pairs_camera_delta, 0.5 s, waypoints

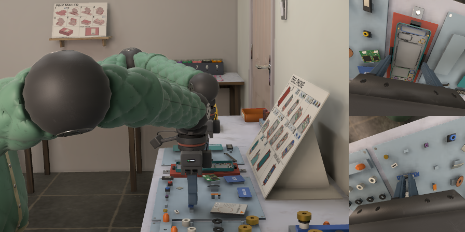R 43 192 1206, 3 98 19, 6 -19 98, 8. L 89 124 1509, 3 98 19, 3 -19 98, 81. Camera 1269, -3 -98 -19

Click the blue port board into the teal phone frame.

R: position x=-16 y=-52 z=+179 rotation rx=+0.0 ry=-0.9 rz=-0.4 grip=+1 | L: position x=+36 y=-45 z=+87 rotation rx=+0.0 ry=+32.7 rz=+5.6 grip=-52
